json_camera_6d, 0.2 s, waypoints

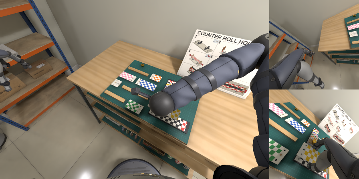R 127 81 536, 4 60 80, 51 -70 50, 51, tips 15 13 125, 23 79 125, 6 80 125, -10 43 56, -22 42 50. L -436 -51 411, 0 63 78, 6 78 -63, 96, tips 15 12 123, 23 -106 124, 6 -106 125, -10 -40 67, -21 -39 60. Base. Head -3 51. Camera 559, 0 -63 -78
{"right": {"position": [0.127, 0.081, 0.536], "rotation": [-0.859, -0.388, 0.334, 0.511, -0.696, 0.504], "gripper": 0.051, "thumb": [0.015, 0.013, 0.125], "index": [0.023, 0.079, 0.125], "middle": [0.006, 0.080, 0.125], "ring": [-0.010, 0.043, 0.056], "little": [-0.022, 0.042, 0.050]}, "left": {"position": [-0.436, -0.051, 0.411], "rotation": [0.998, -0.045, 0.038, 0.059, 0.775, -0.629], "gripper": 0.096, "thumb": [0.015, 0.012, 0.123], "index": [0.023, -0.106, 0.124], "middle": [0.006, -0.106, 0.125], "ring": [-0.010, -0.040, 0.067], "little": [-0.021, -0.039, 0.060]}, "base": [0.000, 0.000, 0.000], "head": [-0.059, 0.891]}

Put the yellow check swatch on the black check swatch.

{"right": {"position": [0.138, 0.090, 0.537], "rotation": [-0.859, -0.385, 0.338, 0.511, -0.696, 0.504], "gripper": 0.037, "thumb": [0.015, 0.026, 0.123], "index": [0.023, 0.073, 0.124], "middle": [0.006, 0.073, 0.124], "ring": [-0.010, 0.043, 0.056], "little": [-0.021, 0.041, 0.051]}, "left": {"position": [-0.437, -0.050, 0.412], "rotation": [0.998, -0.045, 0.039, 0.060, 0.775, -0.629], "gripper": 0.096, "thumb": [0.015, 0.012, 0.123], "index": [0.023, -0.106, 0.124], "middle": [0.005, -0.106, 0.125], "ring": [-0.010, -0.040, 0.066], "little": [-0.021, -0.039, 0.060]}, "base": [0.000, 0.000, 0.000], "head": [-0.058, 0.891]}
